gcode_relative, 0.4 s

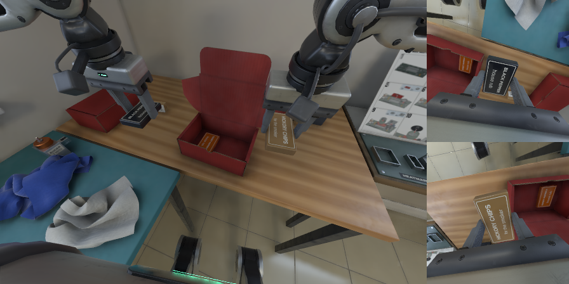R 372 -100 173, 16 -2 -99, 12 99 0, 57. L 371 228 188, 17 -2 -98, 12 99 0, 55. Base. Head 9 48. Camera 118 12 390, 66 10 -74, 16 -99 0

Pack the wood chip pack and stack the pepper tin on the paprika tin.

T1 G91 G1 X38.6 Y76.1 Z-43.8 A-0.2 B-0.6 C-5.6 S55.7
T2 G91 G1 X37.0 Y31.1 Z-32.0 A-0.1 B0.3 C-5.9 S52.6
